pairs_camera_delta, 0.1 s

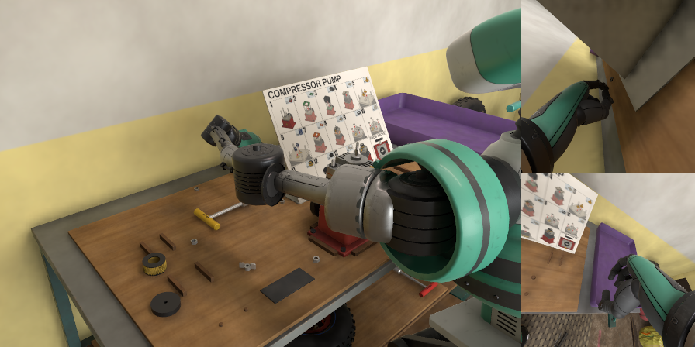R 598 -217 1073, -2 89 46, -33 -44 84, 12, tips 17 28 107, 18 66 108, 6 43 74, -10 41 66, -21 38 59. L -35 -31 1261, -8 59 81, -79 46 -41, 0, tips 33 -78 95, 28 -110 121, 5 -40 64, -10 -37 59, -22 -37 54. Base. Camera 578, 1 -89 -46

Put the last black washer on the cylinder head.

R: position x=+0 y=+0 z=+0 grip=+1 thumb thumb_x=-1 thumb_y=+0 thumb_z=+0 index index_x=+0 index_y=+0 index_z=+0 middle middle_x=+0 middle_y=+0 middle_z=+0 ring ring_x=+0 ring_y=+0 ring_z=-1 little little_x=+0 little_y=+0 little_z=+0 | L: position x=+24 y=-8 z=+17 rotation rx=+0.1 ry=-0.1 rz=+0.0 thumb thumb_x=+0 thumb_y=+0 thumb_z=+0 index index_x=+0 index_y=+0 index_z=+0 middle middle_x=+0 middle_y=+0 middle_z=+0 ring ring_x=+0 ring_y=+0 ring_z=+1 little little_x=+0 little_y=+1 little_z=+0 | base forward=+0 left=+0 turn_left=+0.0
